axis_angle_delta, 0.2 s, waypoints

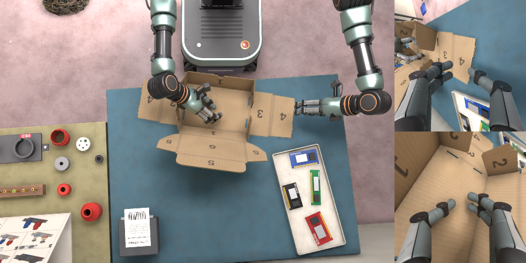R 621 -70 884, 16 67 -73, 88 23 41, 22, tips 0 -17 143, 12 22 147, -12 21 146. L 632 213 929, -6 -64 -77, 7 77 -64, 28, tips 0 23 146, 12 -22 147, -12 -22 147. Base. Camera 887 -125 2161, -15 0 -99, 0 100 0

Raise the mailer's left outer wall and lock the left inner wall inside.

right position: 0.1 -0.1 -0.6; rotation: 0.24 0.87 -0.42 0.6; gripper: 3.1; thumb: 0.0 -0.9 0.3; index: 0.0 0.0 0.0; middle: 0.0 0.0 0.0
left position: 0.2 0.0 -0.1; rotation: -0.23 0.95 0.20 0.3; thumb: 0.0 0.0 0.0; index: 0.0 0.0 0.0; middle: 0.0 0.0 0.0
base: 0.1 -0.1 0.0
